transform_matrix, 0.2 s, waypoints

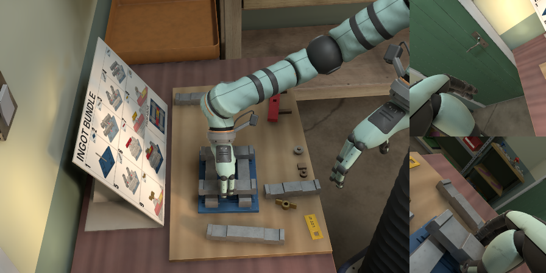R 528 -319 72, 2 2 -100, 56 83 3, 25, tips 13 20 104, 18 57 105, 4 57 105. L 469 -36 402, 0 0 -100, -100 0 0, 81, tips 13 10 103, 18 -89 104, 3 -90 105. Base. Camera 885 228 962, -33 -59 -74, -84 54 -5
right matrix: -0.830 0.557 0.021 0.528 0.557 0.830 0.021 -0.319 -0.006 0.029 -1.000 0.072; gripper: 0.025; thumb: 0.013 0.020 0.104; index: 0.018 0.057 0.105; middle: 0.004 0.057 0.105
left matrix: 0.000 -1.000 -0.003 0.469 -1.000 0.000 0.002 -0.036 -0.002 0.003 -1.000 0.402; gripper: 0.081; thumb: 0.013 0.010 0.103; index: 0.018 -0.089 0.104; middle: 0.003 -0.090 0.105
base: 0.000 0.000 0.000

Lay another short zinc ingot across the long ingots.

right matrix: -0.827 0.562 0.016 0.527 0.562 0.827 0.012 -0.319 -0.007 0.019 -1.000 0.069; gripper: 0.010; thumb: 0.015 0.039 0.098; index: 0.017 0.044 0.101; middle: 0.004 0.051 0.103
left matrix: 0.000 -1.000 -0.003 0.468 -1.000 0.000 0.001 -0.035 -0.001 0.003 -1.000 0.403
